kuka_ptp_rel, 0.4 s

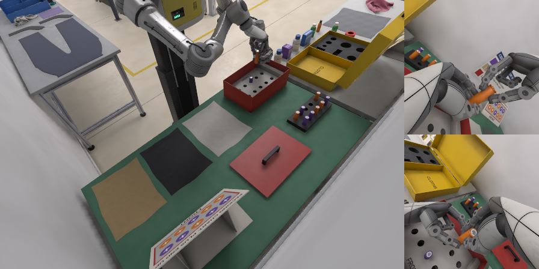R joints 67 5 -85 116 27 -96 92, 417 214 1091, -1 0 -100, 90 44 0, 13, tips 16 35 134, 26 62 136, 7 65 135, -10 44 63. L joints -24 34 -2 122 117 -31 5, 416 222 1049, 18 -98 0, -98 -18 0, 16, tips 16 -34 134, 26 -66 135, 7 -66 135, -11 -46 60. Torso joints 918. Base. Camera 1033 -598 1727, -52 33 -79, 65 76 -11

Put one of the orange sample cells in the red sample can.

R: GRIP(0.0)
R: SET_thumb({thumb_x 0.0, thumb_y 1.1, thumb_z -1.0})
R: SET_ring({ring_x -1.0, ring_y 0.8, ring_z -1.0})
L: GRIP(19.7)
L: SET_thumb({thumb_x -0.2, thumb_y 6.1, thumb_z 1.2})
L: SET_index({index_x 0.1, index_y -4.3, index_z 0.2})
L: SET_middle({middle_x 0.2, middle_y -3.9, middle_z 1.2})
